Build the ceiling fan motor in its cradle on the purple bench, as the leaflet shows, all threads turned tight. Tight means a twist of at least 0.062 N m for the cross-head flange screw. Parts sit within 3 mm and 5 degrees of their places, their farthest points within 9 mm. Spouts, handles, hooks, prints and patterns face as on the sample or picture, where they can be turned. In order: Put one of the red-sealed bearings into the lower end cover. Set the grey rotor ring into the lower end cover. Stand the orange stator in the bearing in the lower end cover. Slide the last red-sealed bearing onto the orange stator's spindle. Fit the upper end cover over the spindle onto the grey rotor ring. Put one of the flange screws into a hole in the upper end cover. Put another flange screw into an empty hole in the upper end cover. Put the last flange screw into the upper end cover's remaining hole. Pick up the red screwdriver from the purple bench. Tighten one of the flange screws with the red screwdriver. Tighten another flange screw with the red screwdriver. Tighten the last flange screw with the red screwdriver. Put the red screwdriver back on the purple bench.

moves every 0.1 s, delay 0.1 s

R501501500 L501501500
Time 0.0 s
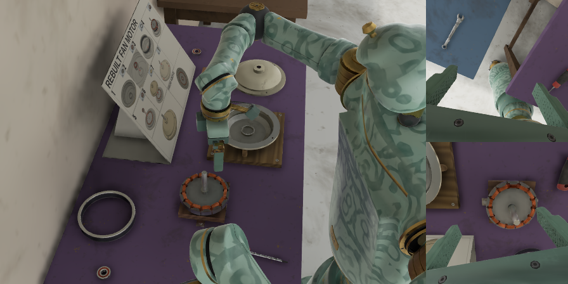C547 R501732457501600500510500400110e526684524 L502708339500600501491499600110e550670287

R501498500 L501498500e502493500
R501492500e503485500 L501491500e505482501
R501483500500500501500e505473499 L501483500500500501500e507472502
R502477500e506467499 L502477500e508465503
R502474500e505467499 L502474500e507464504
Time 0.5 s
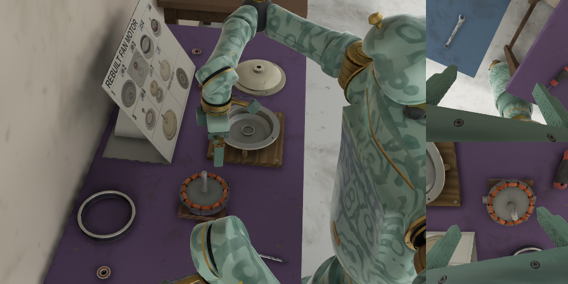C547 R502726457500600500510500400110e527678524 L502703339499600501491499600110e552663288

R500475500e504471498 L500476500e506468504
R499479500e504475498 L500480500e504473504
R500480500e504474498 L500480500e504474504
R501484500e504477499 L501483500e503477503
R500483500e504476498 L501483500e503476503
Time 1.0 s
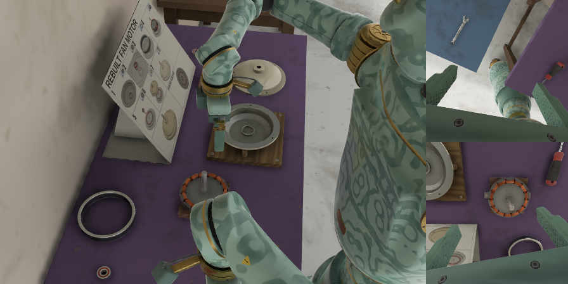C547 R502713457500600500510500400110e530662523 L502690339499600501491499600110e555647290

R499482500e504474498 L499482500e503474504
R500487500e503476498 L500487500e503476503
R501495500500500499500e502486499 L500496500500500499500e501485503
hold
L499501500500500500500
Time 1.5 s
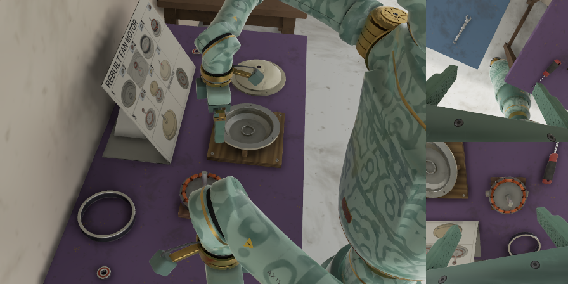C547 R502707457500600500510500400110e531651522 L502683339500600501491499600110e557635292

hold
hold
hold
B499495499
B497485496
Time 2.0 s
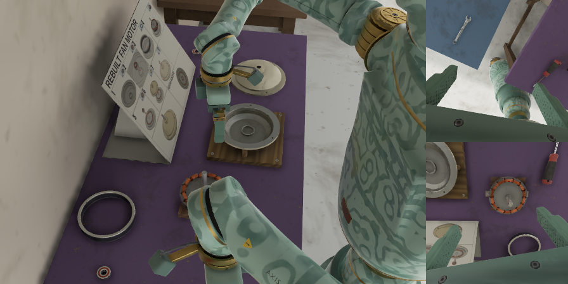C547 R502707457501600500510500400110e531651522 L502683339500600501491499600110e557635292

B494474492
B492465490
B491461489
B492461489
B493466490
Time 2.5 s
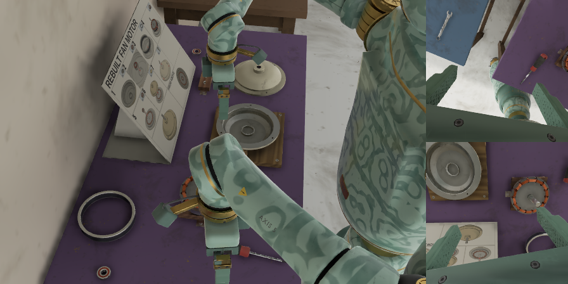C547 R505707478501600500506500400110e536651539 L502683361500600500494500600110e555635308

R500501499 B495475493
B497486496
B499495496
B501498489
B502496477
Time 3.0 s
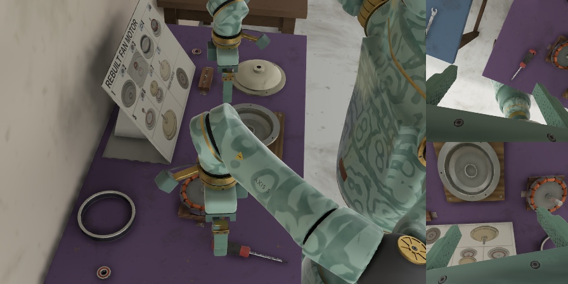C547 R508707490501600500504500400110e541651553 L501683372500600500496500600110e553635321

B503493464
B504490453
B505488444
B506487436
B506486430
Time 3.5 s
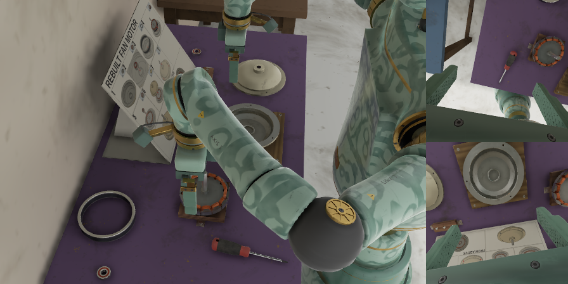C547 R515707511501600500487500401110e556651567 L489683397500600501513499599110e535635335

B506485426
B507484424
B507484424
B506484426
B506486431
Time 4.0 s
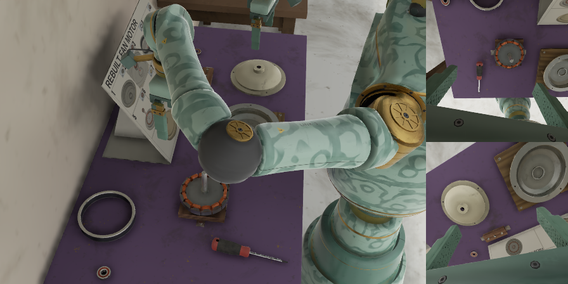C547 R536707545501600500460500408110e591651586 L479683442500600501540499591110e506635370

B506487436
B505488443
B504490454
B503493464
B502496476
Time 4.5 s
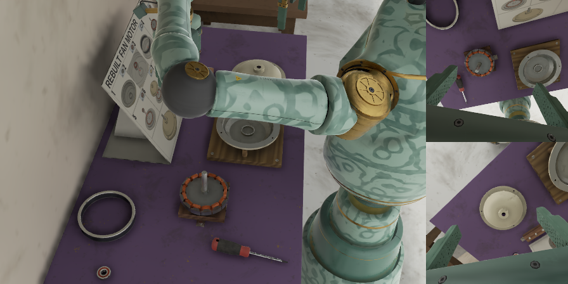C547 R558707565500600499441500419110e622651594 L480683477500600500559500581110e490635403

B501498488
hold
hold
hold
hold
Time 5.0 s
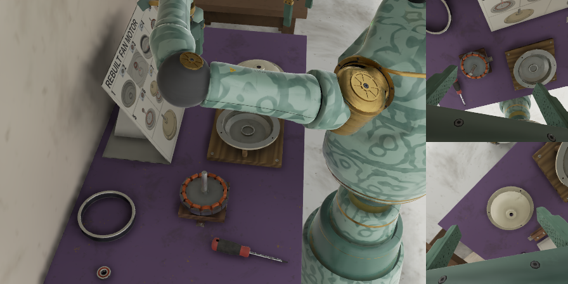C547 R561707567501600500439500421110e628651594 L481683482500600501562499579110e488635409

hold
R500501499
R500502497499501500500
R501503494496503500500
R501504491494504500500
R500504488492506500500e501500500
R499505484490508499500
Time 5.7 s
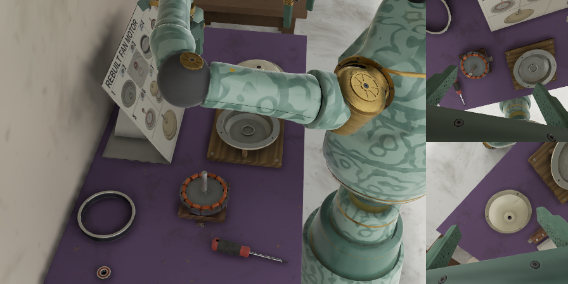C547 R562708565501600495436496423110e628652594 L481683482500600501562499579110e488635409

R499505480488510499500e500503500
R499504477485512498500e500504500
R498502475483514497500e500506500
R497501473481516497500e501508500
R496499470479519495500e504509501
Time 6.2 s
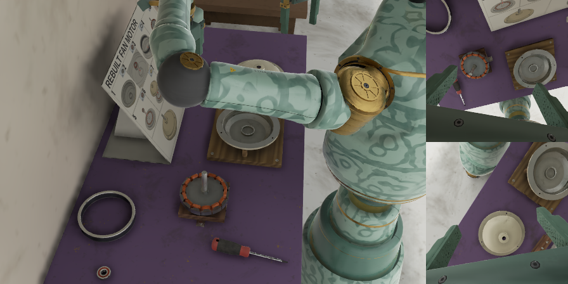C547 R561709554501595470421483441110e628654594 L481683482500600501562499579110e488635409

R494496469477521493500e501509500
R491491469475523492500e502509500
R488487470473526490500e504510500
R485484473470528487500e505512500
R480480478469529484500e502513499
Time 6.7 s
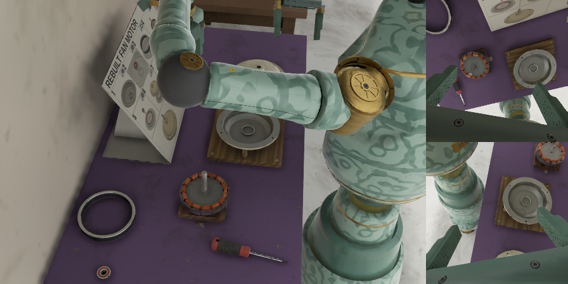C547 R557706537493574433403480488110e629660595 L481683482500600501562499579110e488636409

R476477484467530482500e503512499
R472474490465531480500e504513499
R467473499464532479500e505513499
R463472509463533479500e506511499
R460472520463533480500e507509499
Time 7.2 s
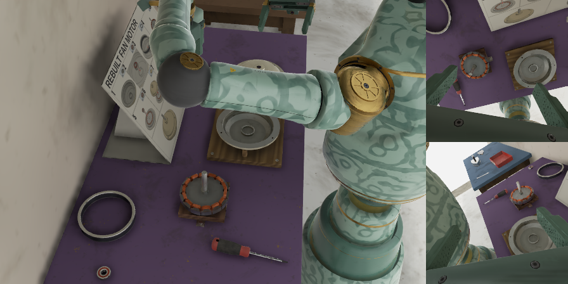C547 R543692530467531411414527542110e631666594 L481683482500600501562499579110e488635409

R458474530464534481500e507508499
R458477540465535482500e507507499
R462482547468535484500e507506499
R468488551471535485500e506505499
R476495552474534484500
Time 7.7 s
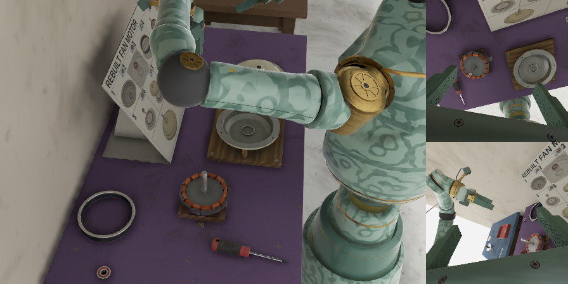C547 R520679547421501438466583545110e634670594 L481683482500600501562499579110e488635409

R485504551476532482500
R494512547477529481500e506501500
R502520543478528480500e507501500
R510528536480525478500e505502499
R517531528481523476500e504502499
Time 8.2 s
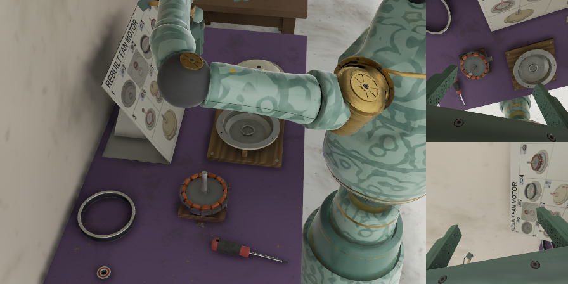C547 R513683573402517488516598508110e637671594 L481683482500600501562499579110e488636409

R524534519482520475500e505499500
R529535512483518474500e504499500
R534533506485515474500e504499500
R538531500487512475500e504499500
R541527495488510475500e503499500
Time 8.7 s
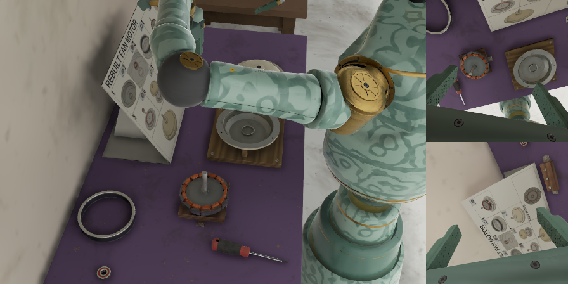C547 R526700583421560509554577466110e640671593 L481683482500600501562499579110e488635409

R542522492490508475500e502499500
R542518490492505476500e502499500
R541514489494503478500e502499500
R539510490495501480500e502499500
R538507491496500481500e502499500
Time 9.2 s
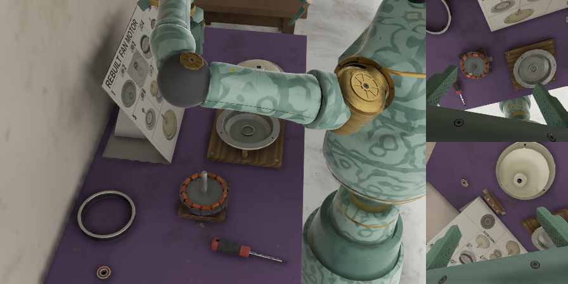C547 R548711579455589505574540447110e642672593 L481683482500600501562499579110e488635409

R535504492497498483500e502498500
R531502493498497485500e501499500
R528500495499497486500e500499500
R524499496500497488500e500499500
R520498497500496491500e500499500
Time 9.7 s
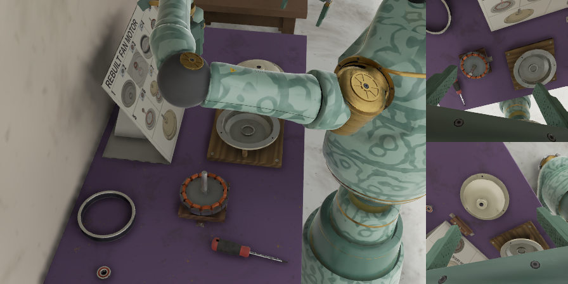C547 R565713576482598500584515447110e644671593 L481683482500600501562499579110e488635409

R517499498500496492500e502499501
R514499499500497493500e499500500
R511499500500498495500
R508499499500499497500
R505500499500499498500
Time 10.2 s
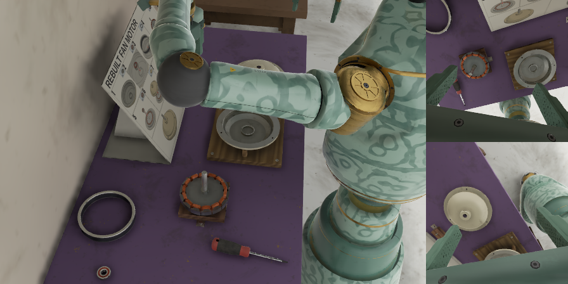C547 R575711575498600500588502453110e645671593 L481683482500600501562499579110e488635409

hold
hold
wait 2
R501501500
hold
hold
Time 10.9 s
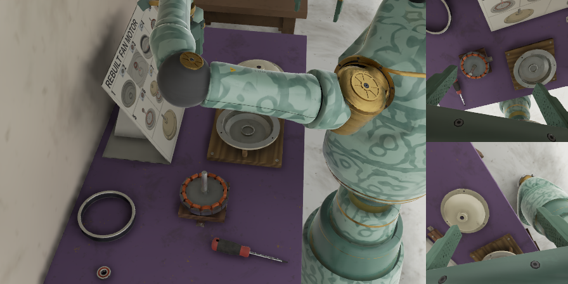C547 R577711575500600500589500454110e645671593 L481683482500600501562499579110e488635409

R499502499501500500460 L500502498500500500460
R491504499501500500460 L496507492500501500460
R480506500500500500460 L491514483500503500460
R468508500500500500487 L485522474500505500478
R459511500500500500500 L482527468500505500500
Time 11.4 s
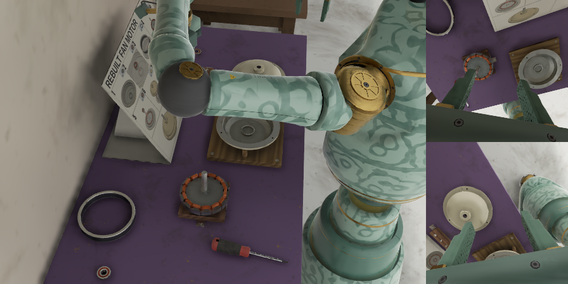C547 R571713575500600500589500454060e640672593 L478687477500600501564499577050e488638406

R455513500e456514495 L481530464500506500500
R455514500e455515492 L481531463500506500500
R456516500e458514489 L481530464500506500500
R459518500 L480530463500506500500
R469518500 L480531463500506500500
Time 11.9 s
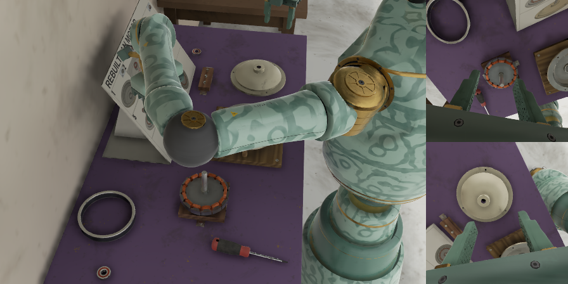C547 R547720574501600500589499454060e617679589 L468703457500600501572499569049e491650389

R480516500 L480531463499506501500
R491510500 L480530464499507501500
R498504500 L481530464500506500500
L481530463500506500500
L480531463500506501500
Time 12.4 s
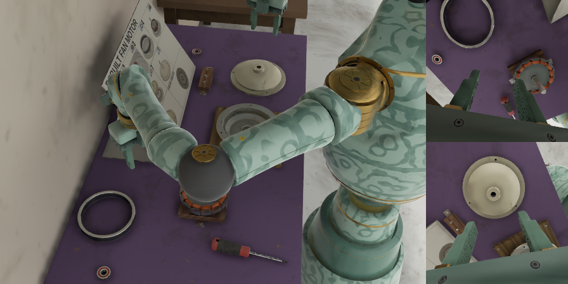C547 R539725574500600500589500454060e609684585 L457720437501600500580499560049e497657377

L479531463500506501500
L480530464500507500500
L480531463500507500500
L480531463500506501500
L480532464500506501500
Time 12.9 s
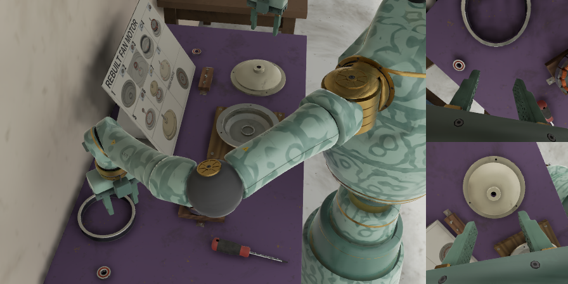C547 R539725574500600500589500454060e609684585 L446737416501600500586499550049e500661373

L480532464499506501500
L481533466499506501500
L483533470500506500500
L487529477500505500500
L492523486500504501500e494507511
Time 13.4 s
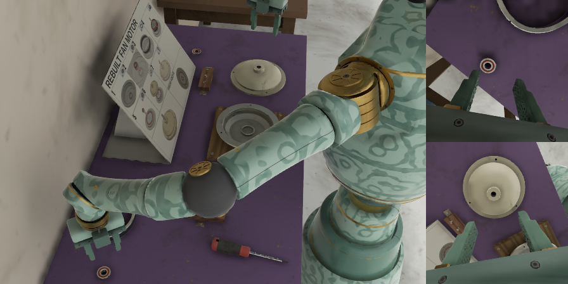C547 R539725574500600500589500454060e609684585 L437753399501600500591499541049e498666376

L496512495
L499504499
hold
hold
hold
hold
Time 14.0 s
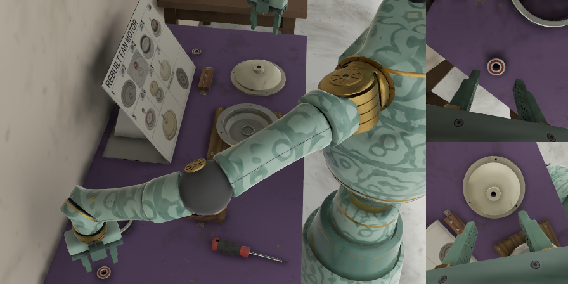C547 R539725574500600500589500454060e609684585 L435759395500600500592500538049e497669379

hold
L500501501
hold
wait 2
L500508500
L499515500
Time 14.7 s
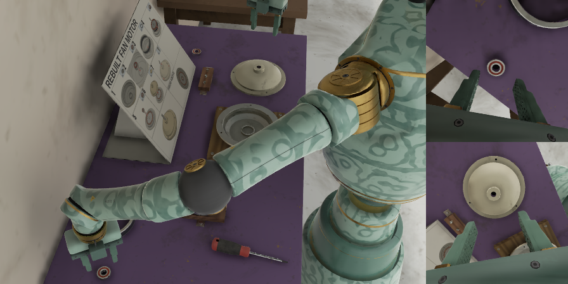C547 R539725574500600500589500454060e609684585 L435759395500600500592500538049e497669380

L499520500
L499523500
L499521499
L500515499
L500508500
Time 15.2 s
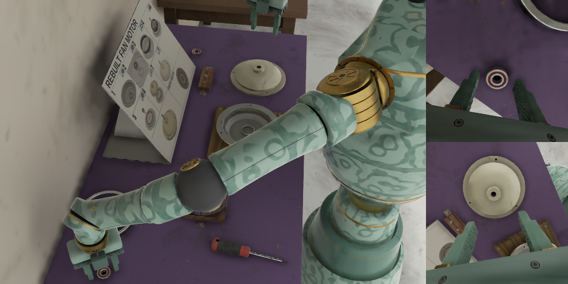C547 R539725574500600500589500454060e609684585 L435769395500600500592500538049e495675385

hold
hold
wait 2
L501501500500500500460
L501501500500500500460
L500501499500500500460
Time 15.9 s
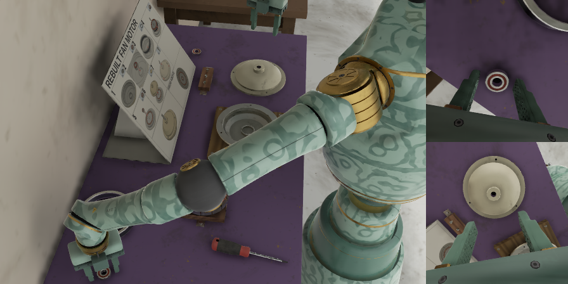C547 R539725574500600500589500454060e609684585 L435771395500600500592500538043e495676386

L500501499500500500490
L500501500500500500490
L500501500500500500490
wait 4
L502489501
L504476505
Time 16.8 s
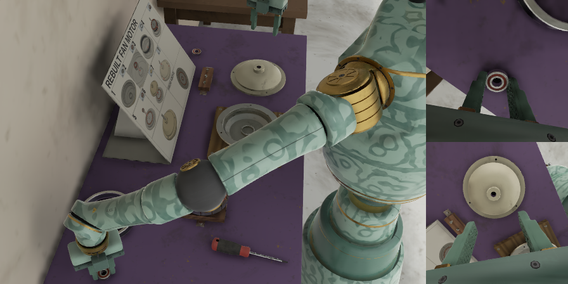C547 R539725574500600500589500454060e609684585 L435771395500600500592500538030e495676386

L512467515
L522466525
L529472534
L533481539
L535489542
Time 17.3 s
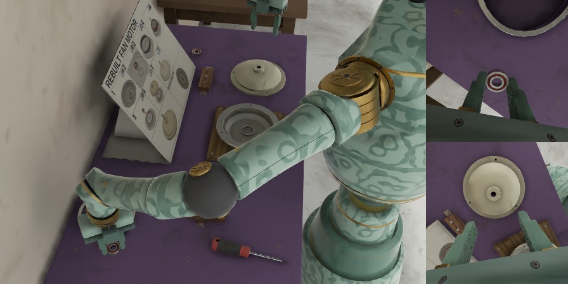C547 R539725574500600500589500454060e609684585 L443755405499600499592501538030e499666375

L536494543501500499500
L537497543
L538499543e494498508
L537499543e491498513
L536499543
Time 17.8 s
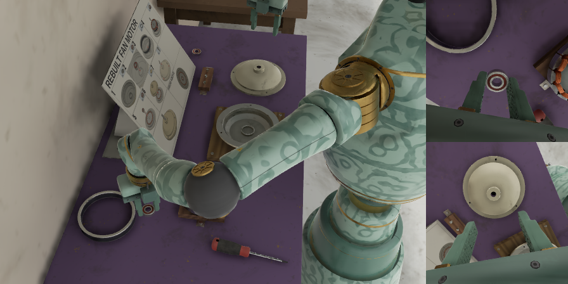C547 R539725574500600500589500454060e609684585 L461751429499600500592501538030e499664375

L536499543
L536499542
L537499542
L537500542
L536500543e486502537
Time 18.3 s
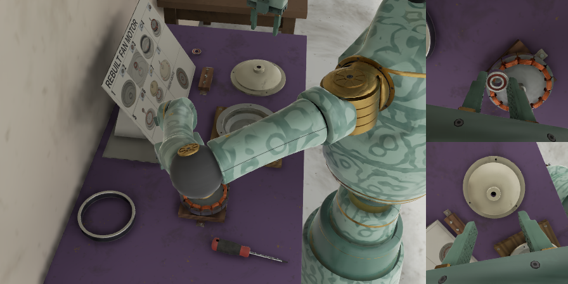C547 R539725574500600500589500454060e609684585 L480750453500600499592501538030e492666387

L535499542e487500542
L535499542
L536499541
L536500542
L535500542
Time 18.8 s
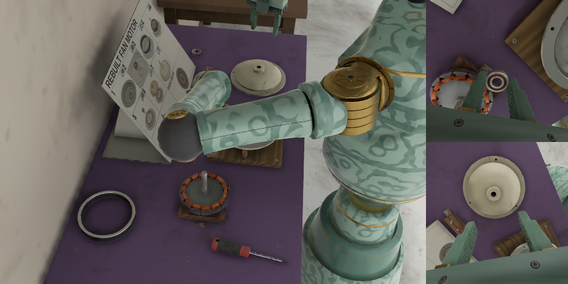C547 R539725574500600500589500454060e609684585 L500749477500600499592501538030e485668411

L535502541
L535505541
L534511541
L532516538
L523521526
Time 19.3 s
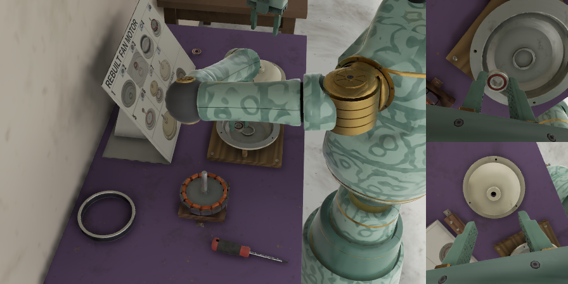C547 R539725574500600500589500454060e609684585 L516751498500600499592500538030e488673440

L512522514
L505516505
hold
hold
hold
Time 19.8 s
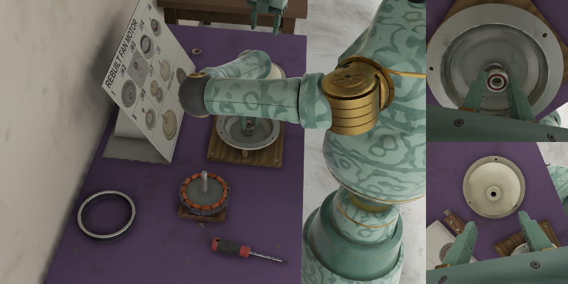C547 R539725574500600500589500454060e609684585 L525759508500600500592500538030e492679449

hold
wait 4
L498505499
L497509498
hold
L500503499
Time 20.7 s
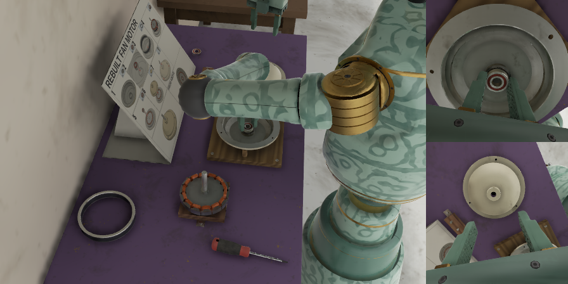C547 R539725574500600500589500454060e609684585 L524762508500600500592500538030e493680448

hold
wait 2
L501502501
L502504501
L501506500
L500506500
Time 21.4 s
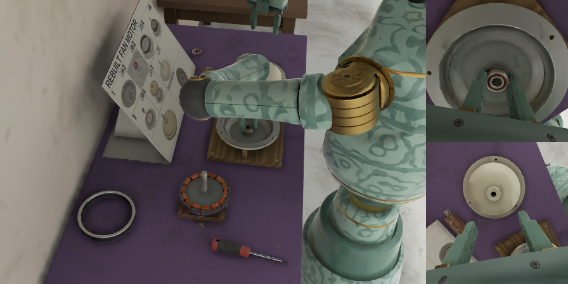C547 R539725574500600500589500454060e609684585 L524762508500600500592500538030e493681449

L500506500
hold
hold
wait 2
L500506499500500500510
L500506500500500500507
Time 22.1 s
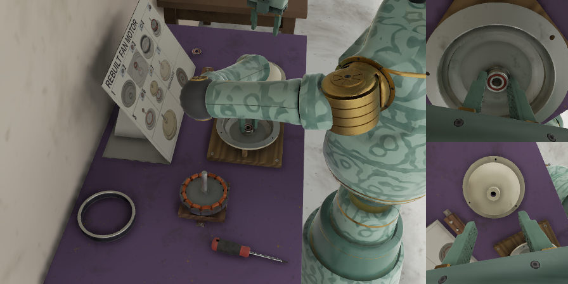C547 R539725574500600500589500454060e609684585 L524763508500600500592500538030e493681449

L500505500
hold
L501499500
L501493500
L500491500
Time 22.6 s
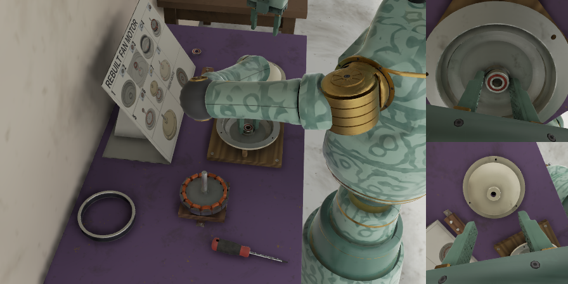C547 R539725574500600500589500454060e609684585 L524763508500600500592500538037e493681449

hold
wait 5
L501501500
hold
hold
L500501499500500500476
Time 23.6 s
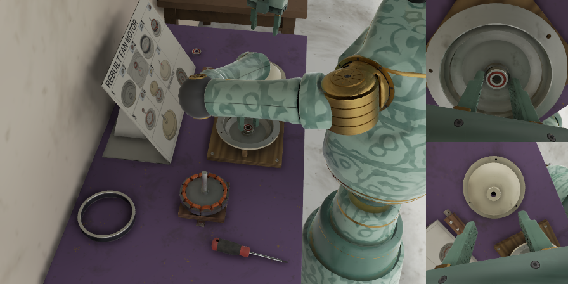C547 R539725574500600500589500454060e609684585 L524761508500600500592500538037e493680449

hold
hold
L501501500
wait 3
L500504500
L500506500
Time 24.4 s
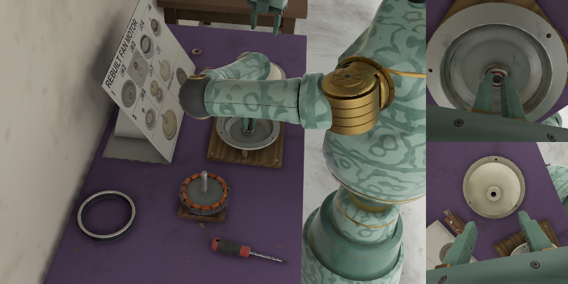C547 R539725574500600500589500454060e609684585 L525761508500600500592500538013e493680449

L500508500
L500511499
L500514499
L500516499
L500516500
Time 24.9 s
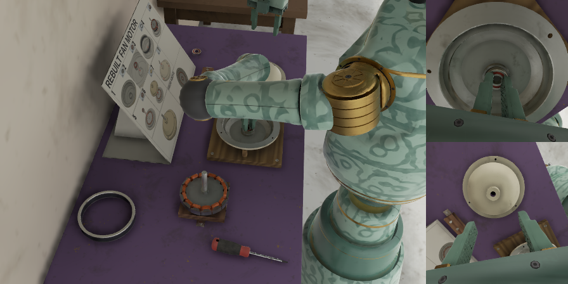C547 R539725574500600500589500454060e609684585 L524762508500600500592500538013e493681448

L500517500
L500519500
L500522500
hold
L499502502
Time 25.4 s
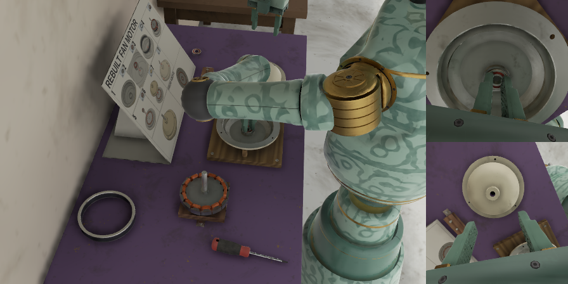C547 R540725574500600500589500454060e609684585 L524763508500600500592500538013e493682449

hold
hold
hold
R501501499
L500502499500500500519
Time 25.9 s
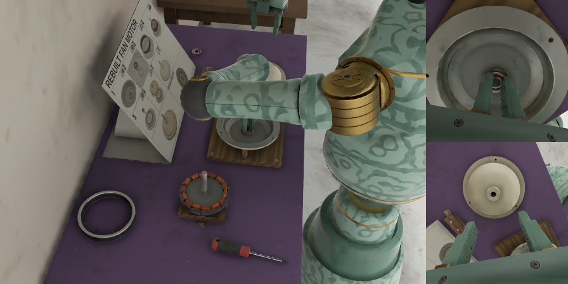C547 R539725574500600500589500454060e609684585 L524763509500600500592500538013e493681449

L498495497500501500500
L495484495500503500500
L486478486500505500500
L475478474500508500500
L467484467500509500500
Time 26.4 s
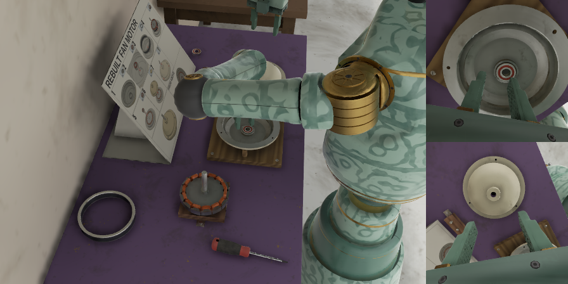C547 R539725574500600500589500454060e609684585 L520756504500600500594500533032e490677445

L464490464500509500500
L463495463499509500500
L462498463499509500500
L462500463500509500500
L462501463500509500500
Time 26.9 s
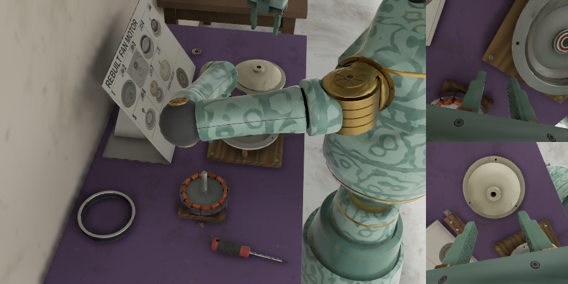C547 R539725574500600500589500454060e609684585 L502751486500600500598500517032e485671420

L462502463500509500500
L462502463499510500500
L463502463499510501500
L463502464500509501500
L461501463500509500500
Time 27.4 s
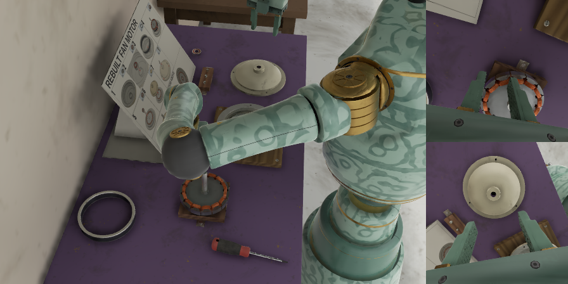C547 R539725574500600500589500454060e609684585 L479751463500600500600500498032e488669398

L462501463500509500500
L462502463500509501500
L462503463500510501500
L462505463499510500500
L463507464499509500500
